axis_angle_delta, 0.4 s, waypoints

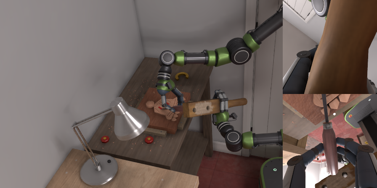R 677 39 136, -38 39 -84, -72 -69 0, 22, tips 0 -19 145, 12 20 145, -12 20 146. L 482 19 199, 7 -70 71, 59 -54 -60, 0, tips 0 1 142, 12 -2 144, -12 -7 142. Base. Camera 516 1301 1275, 19 -76 -63, -98 -11 -16

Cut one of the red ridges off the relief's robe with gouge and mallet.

right position: 0.2 0.0 -0.1; rotation: -0.19 0.98 0.02 0.2; gripper: 0.7; thumb: 0.0 2.4 -1.1; index: 0.0 -2.0 -0.8; middle: 0.0 -1.9 -0.8
left position: 0.4 -0.2 -0.1; rotation: 0.22 0.41 -0.88 1.5; thumb: 0.0 -1.8 -1.2; index: 0.0 1.7 -0.9; middle: 0.0 0.4 -0.2
base: 0.0 0.0 0.1
